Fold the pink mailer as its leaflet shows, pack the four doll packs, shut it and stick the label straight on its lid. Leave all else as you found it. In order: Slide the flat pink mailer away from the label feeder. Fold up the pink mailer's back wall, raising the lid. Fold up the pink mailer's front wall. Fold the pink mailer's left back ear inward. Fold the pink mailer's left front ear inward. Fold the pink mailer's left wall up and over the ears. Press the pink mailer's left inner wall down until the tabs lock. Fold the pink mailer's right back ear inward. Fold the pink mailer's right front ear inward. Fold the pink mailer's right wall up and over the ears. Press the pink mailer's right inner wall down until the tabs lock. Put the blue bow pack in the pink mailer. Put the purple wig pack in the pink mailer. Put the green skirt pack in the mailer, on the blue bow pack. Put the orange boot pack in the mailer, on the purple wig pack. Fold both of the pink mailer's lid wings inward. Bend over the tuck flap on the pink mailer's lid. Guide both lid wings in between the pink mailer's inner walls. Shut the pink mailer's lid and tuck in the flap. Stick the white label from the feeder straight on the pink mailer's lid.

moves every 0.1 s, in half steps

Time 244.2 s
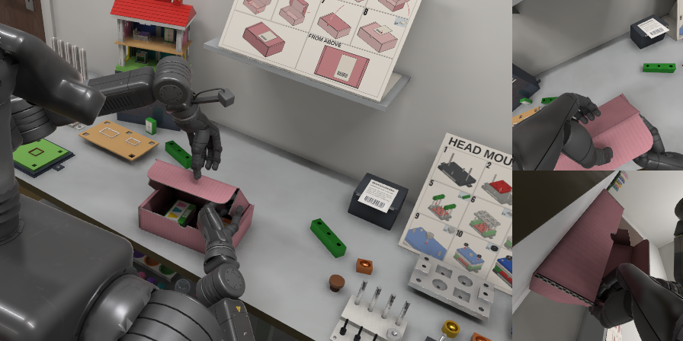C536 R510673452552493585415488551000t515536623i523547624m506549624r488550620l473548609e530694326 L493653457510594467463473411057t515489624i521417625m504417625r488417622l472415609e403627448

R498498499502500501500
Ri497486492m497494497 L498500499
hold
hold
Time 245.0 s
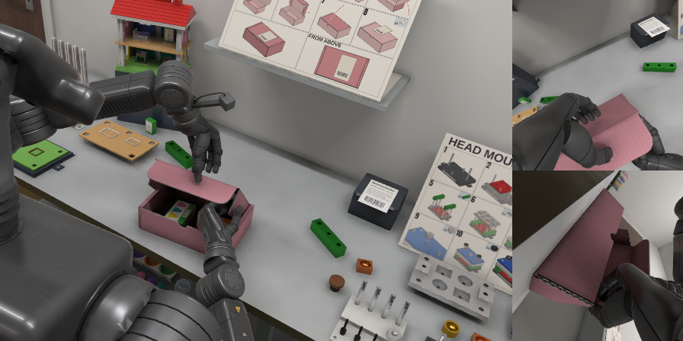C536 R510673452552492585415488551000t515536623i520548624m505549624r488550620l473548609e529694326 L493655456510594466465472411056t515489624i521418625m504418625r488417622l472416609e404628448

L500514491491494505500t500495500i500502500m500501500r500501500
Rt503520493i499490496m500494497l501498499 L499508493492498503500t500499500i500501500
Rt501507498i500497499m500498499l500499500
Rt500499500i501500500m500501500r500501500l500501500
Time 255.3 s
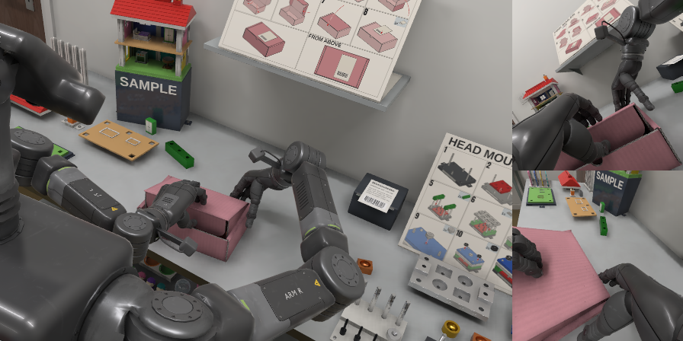C536 R515685464467590473464514592096t515490624i522602626m504603626r487604621l472602604e550647379 L490676448532575558477565428035t516478625i521429625m504428625r488425621l472431609e402649443

R511484514t500503501i501506498r500499500l500499500 L502484492443490537500t500498500m500499500r500499500l500499500e525478503
R525476516508508497500t500508501i499503499m500494500r500493500l500495503 L495500487460498519500t500498500r500499500l500498500e506496501
R538468518518518491500t500513501m500489500r500488500l500492504 L493516483t500501500i500499500m500500499r500497500l500497500
R565472517535536481500t500511500m500489500r500488500l500495502 L493530483497500501500t500509500i500492500m500494500r500491500l500488500
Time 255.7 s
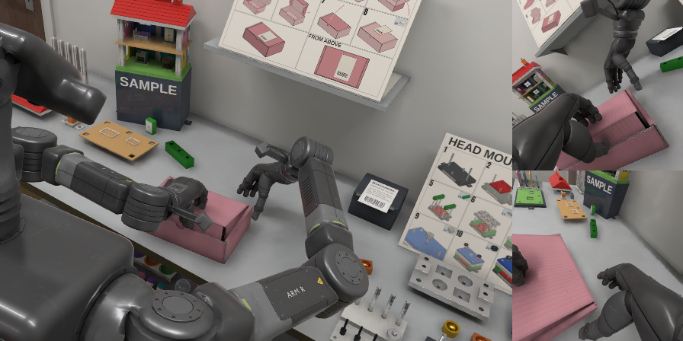C536 R521681468469593482471509595084t515500625i522603625m504595626r488595621l472596606e551645379 L489676445517592535472538412039t515478625i521426625m504423625r488423621l472428609e405647444

R589480518550552473500t500509499m500489500r500488500l500494503 L495534487507500499500t500511500i500489500m500491500r500491500
R614488512558560470500t500508500m500488500r500488500l500491502 L497536492510500498500i500489500m500491500r500494500l501491500
R630488506558560470500t500511500m500488500r500488500l500488501 L498538495511500496500i500496500r500500501l500495500
R641484501556556471500t500512500m500488500r500488500l500488501 L498534499i500501500r500502500
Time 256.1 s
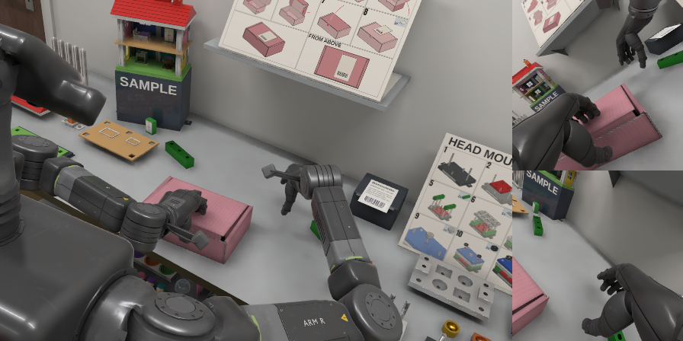C536 R545678472489596527508474596065t515512625i521603625m504581626r488580621l472584609e561649362 L489683443518590540473544414059t515488625i521416625m504413625r488416622l473416609e405651442

R647484494553554472500m500488500r500488500l500488500 L497528501r500502500
R645484489552552474500t500509500m500487500r500488500l500488500 L497516501m500501500
R642486486550552473500t500509500m500492500r500495500l500489500 L497508501i501502500m500502500
R624490486550550473500t500509500m500494500r500495500l500495500
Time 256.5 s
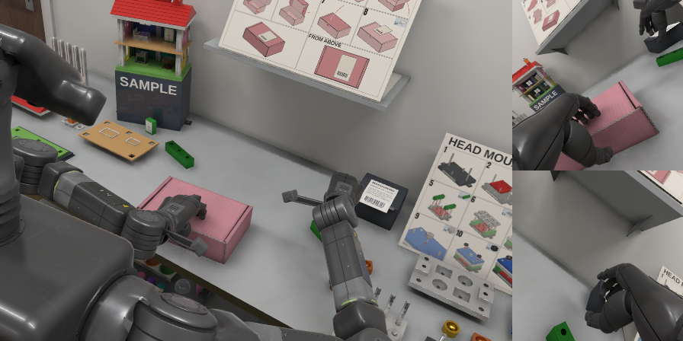C536 R574674472519580556530440575048t515523625i521603625m504568626r488569622l472570609e562658349 L489685443518589541473544415059t515489625i521417625m504413625r488417621l472415610e404653441

R600496485548550474500t500503499i499496501m500498499r500511500l500510500e408630498 Lm500503501
R580506485547548476500i499500500m500498500r500499500l500499500e362648525 L497504501500500500500m500504501
R564522491538544480500t500502500i500495500r500497500e341628551 Li500502500
R546536502527534484500i500493499r500495500l500496500e340588572 Lm500505501
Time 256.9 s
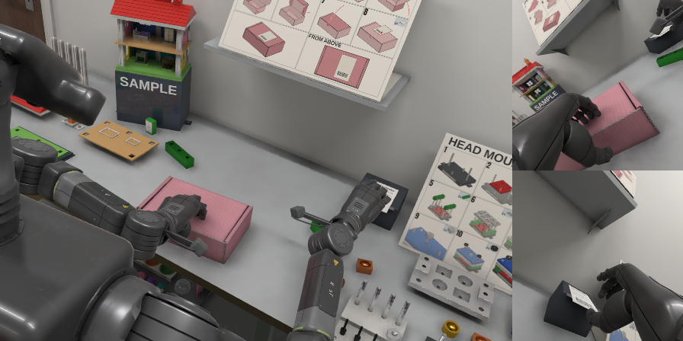C536 R590674470547557567537418544041t515526624i521598626m504566626r488568622l472570609e542681351 L489685443518589541473545415058t515489625i521418625m504413625r488417621l472415610e404653441

R519534507515522492500i500491499r500496500l501497500e382546561
Ri500491499e435520535 Lm500506500
R500506500t500501500i500489500
Ri500487500 Li500499500m499506500
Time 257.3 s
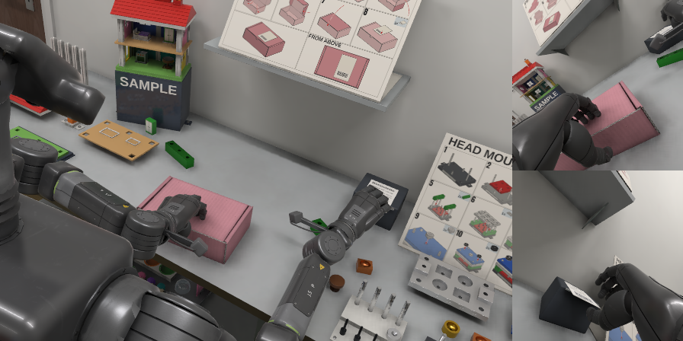C536 R592678471553553567537415538032t515528625i521585625m504566626r488566622l473568609e527687359 L489685444518589542473545415057t515489625i521418625m504414625r488417621l472415610e405653441

Ri500487500
R497498501i500488500 Lm500507500
Ri500488500
Rt500507498i500498500m500497499 Lm500508500
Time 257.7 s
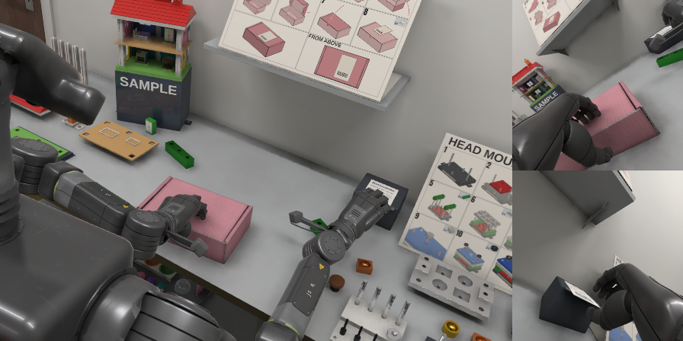C536 R592678471553553566538415538024t515528624i521570625m504566626r488566622l473568609e526687359 L489685444518589542473545415058t515489625i521418625m504414626r488417621l472415610e405653441

Rt502521493i500493498m500494497e512498493
Rt500499500i500496500m499500500e532492484 Lm500509499
Rt500503499i500494499m500499500e549484477
Rt499487503i500499501m500503501e554478475 Lm500509499
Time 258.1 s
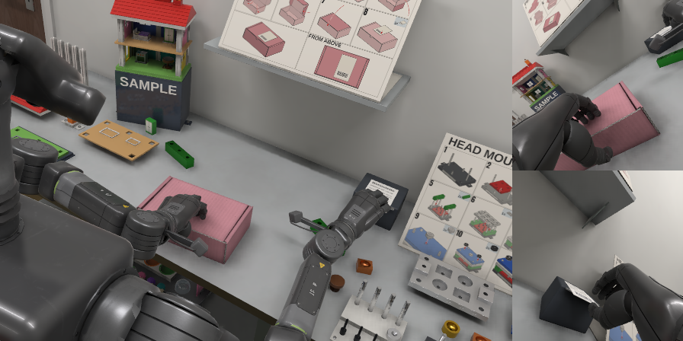C536 R592678471553553566538415538013t515535623i521565625m504563625r488566622l473568609e531686357 L489685444518589542473545415057t515489625i521418625m504415625r488417621l472415610e405653441

Re558472476 Lm500509499
Re557468478 Lm500509499
Rt500497501e557464483 Lm500510499
Re555460486
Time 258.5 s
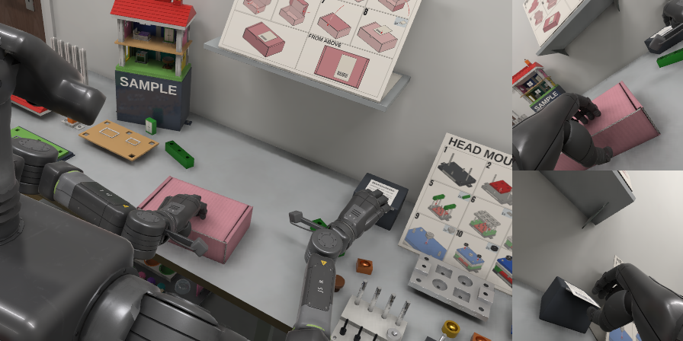C536 R592678471553553566538415537022t515528624i521566625m504565625r488566622l473568609e542680353 L489685444518589542473545415057t515489625i521418625m504415625r488417621l472415610e404653441

Re552456489
Re548456492 Lm500511499
hold
hold
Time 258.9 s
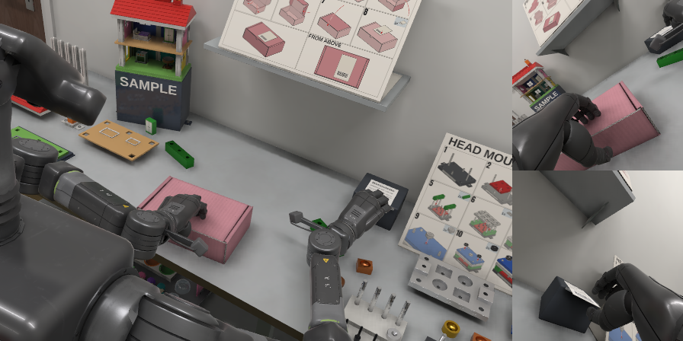C536 R592678471553553566538415537022t515528624i521566625m504565625r488566622l473568609e551673351 L489685444518589542473545415057t515489625i521418625m504415625r488417621l472415610e404653442

hold
Lm500511499
Lm500512499
hold
R502504505t500503499i500499499r500499500l500499500e501494507
R507516517t501507498i500496499m500499500
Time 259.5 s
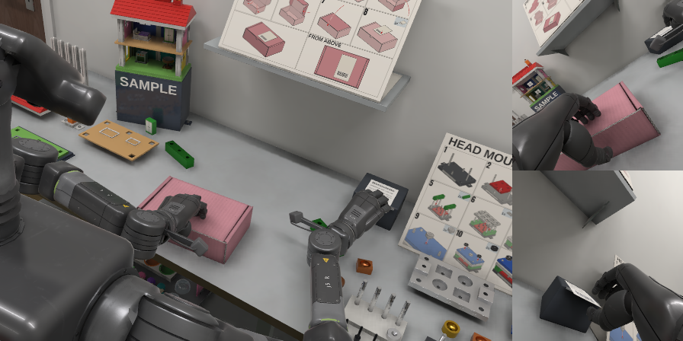C536 R592679472553553566538415538022t515528624i521565625m504565625r488566622l473568609e551672352 L489685444518589542473545415057t515489625i521418625m504416626r488417621l472415610e404653442

R513518528t500502500i500499500m499500500 Lm500512498
R517512535t500506499i500497500m500499500
R516500532t501510497i500495499m500497499
R510496520t500497501i500501501m500500501
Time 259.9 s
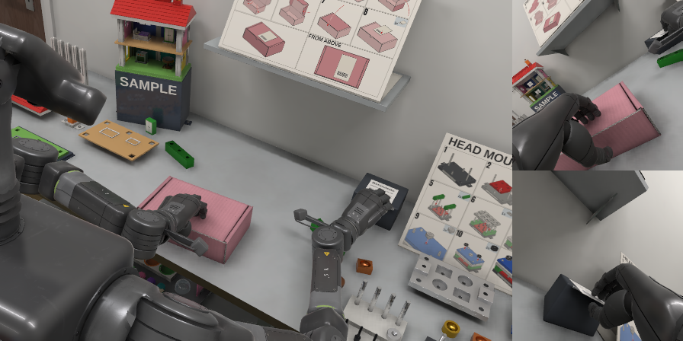C536 R595682478553553566538415538012t516536623i521562625m504564625r488565622l473567610e549671359 L489685444518589542473546415057t515489625i521418625m504416625r488417621l472415610e404653442

R504496511t499499502i500498501m500496501r500495500l500494500
Ri500498501
Rt500502501i500495500m500495500r500495500l500494500
Rt500505500i500494500m500494500r500495500l500494500
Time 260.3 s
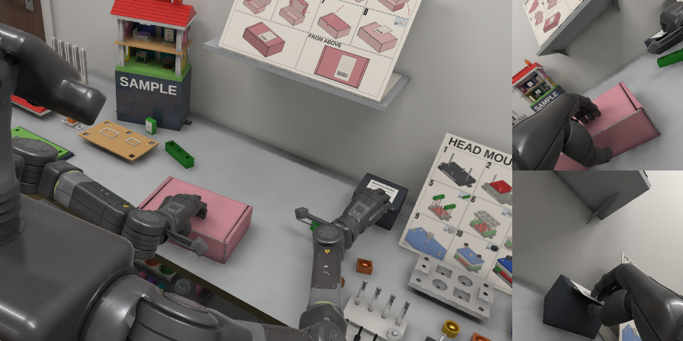C536 R596682479553553566538415538010t515535625i521559626m504560626r488560622l473561610e548670361 L489685444518589542473546415057t515489625i521418625m504416625r488417621l472415610e404653442

Rt500506500i500494500m500499500r500495500l500494500
Rt500505500i500499500r500495500l500494500
Rt500505500i500501499m500500499r500494500l500495500
Rt500504498i500494498m500496498r500497499l500496500
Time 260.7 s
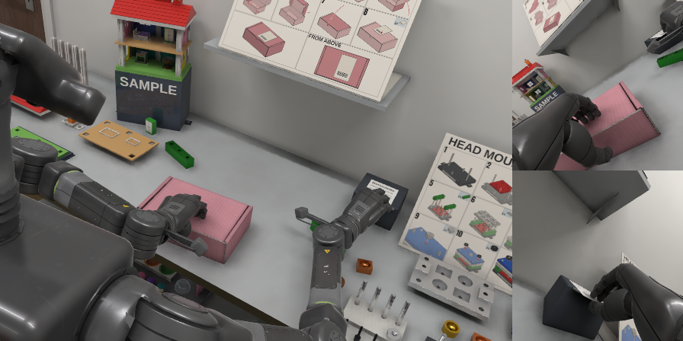C536 R596681479553553566537415538004t515539625i521558626m504559626r487556623l472554610e548670361 L489685444518589542473546415057t515489625i521418625m504417625r488417621l472415610e404653442

Rt501508496i500491497m500495498
R498500499500502500500t501509496r501496498
R497496496t501511496m500496499r501497499l500499500 L496498498
R494490493i499493498m500495499 L495484496e502488505
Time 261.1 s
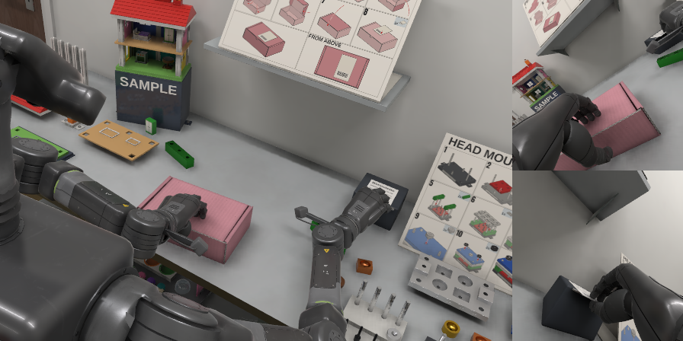C536 R596681479554552566537415537001t515541624i521555625m504557625r488556622l472552610e548670361 L489685444518589542473545415056t515489625i521418625m504418625r488417621l472415610e404652442

R493478488501500498500t501511496i499492497 L494464493e506480507
R489466481504500497500t501511496i499491497m501495498r500496498 L495446491m500503500e507474508
R483450474507500494500 L490442498499506502500t500495500i500506500m500504501r500505500l500504500e492470512
R481440471511500492500t502512496i499490497 L481448511501518507500t500490500i500510500m500501501l500510500e464460520
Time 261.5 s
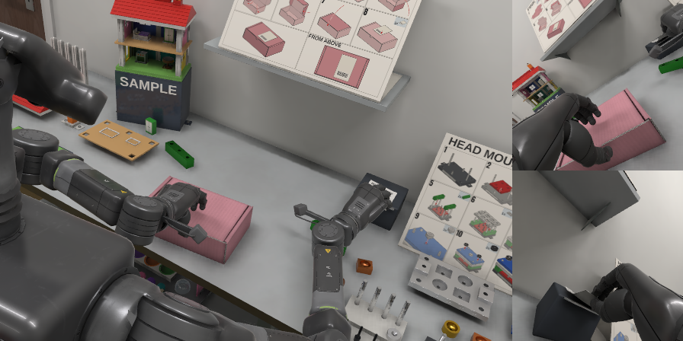C536 R594674476555549568535413535000t515543623i521554625m505555625r488553621l472551610e550671357 L488675443518590540470544415047t515487625i521420625m504428624r488419621l472418610e405648443

R480436468511502490500i499490496m500496498r500499500 L471460537502540514500t500495500i500503500m500500501r500509500e414448528
R476436462511502490500 L463470560500564522500t500499500i500501500r500501500l500499500e365430527
R466444460509500491500t502512495l500499500 L456478574500580529500t500497500i500503500r500505500l500501500e342420516
R453458460505498494500i500490496 L456482574501586531500t500494499m500501500e351414502
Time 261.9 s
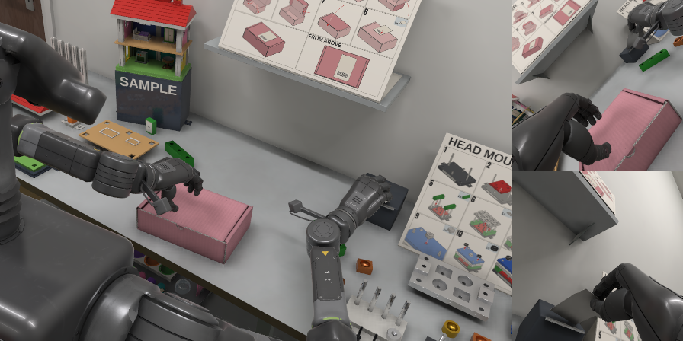C536 R589663469558541570530409529000t515543623i520553625m504555625r488552621l472551610e553671350 L481671454518593533432536437040t515482625i521425625m504427625r488425621l472422610e383636448

R438474468502498496500 L462484566501582529500t500498500i500502500m500501500r500502500l500500499
R427482476500498496500 L470488559501574525500t500497500i500502500r500501500l500502500e429416491
R418486486498496495500 L474490550500566522500t499500500i500501500m500499500l500501500e460416492
R417488489498496495500 L478492547500558518500i500501500m500499500e483424494
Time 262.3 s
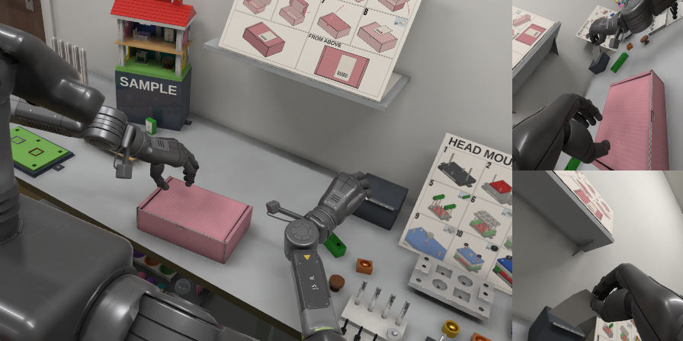C536 R577660465558540571527408529000t515543623i521553625m504555625r488552621l472551610e553673345 L476669463516595526407523473035t515478625i521428625m504428625r488427621l473424609e367620446

R417490489498496495500 L479490543500552518500e497446496
R418492490500496496500 L480492542501548516500e509474500
R417490489500496496500 L481492540500550518500e515512505
R400490486499494493500 L479492545501558521500e524544509
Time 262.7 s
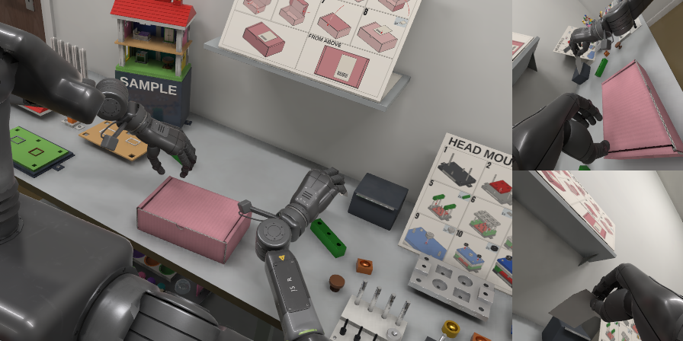C536 R559658463557538573523408531000t515543623i521553625m504555625r488552621l472551610e550676345 L472668473512597521401510509036t515478624i521428625m504427625r488427621l473425609e368613446

R380496483497492492500e473524509 L475494548500564522500e544548514
R366494479498492490500e465526512 L481494535499548515500
R363496477497492492500e457530517 L491494514
R360500473497494492500t501511496i499489496m500495498r500499500e449534520 L496498498501506503500
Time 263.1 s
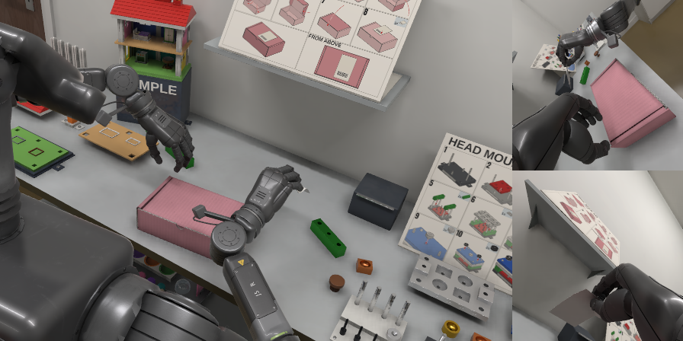C536 R534658459556537575516407534000t515543623i521553625m504555625r488552621l472551610e543681347 L469667479508598517406502535036t515478624i521428625m504427625r488427621l473425609e374619448

R360502473498494490500e443534522
R361504476498494490500e438534524
R362508479497492492500e431534525
R368512479496492494500e427532523
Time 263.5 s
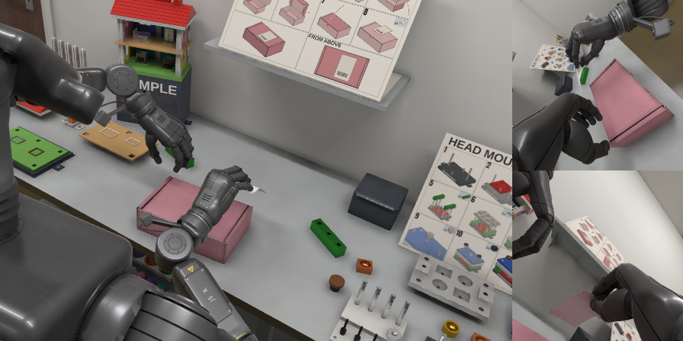C536 R506659454554535576509407536000t515542624i521553625m504554625r488552621l472551610e531688352 L469667479508598518406501535036t515478624i521428625m504427625r488427621l473425609e374619448

R376514481498494495500e428526521
R401518484500496496500
R430522489500498496500
R465516494499498497500
